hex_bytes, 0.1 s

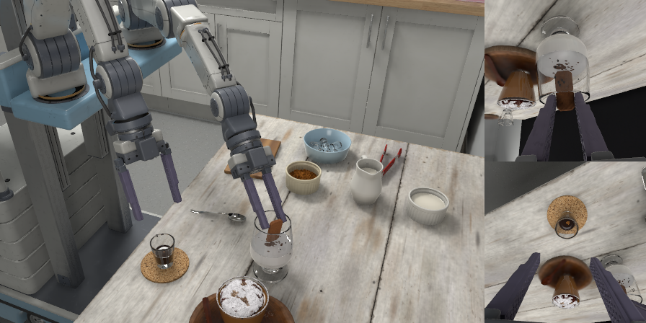R -159 558 688, 22 94 -27, 78 0 63, 72. L 58 584 676, 34 67 -67, 89 0 45, 26. Camera 719, 0 56 83, 100 0 0

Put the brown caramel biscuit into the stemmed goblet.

80080080080080080019C800800800800800800B53
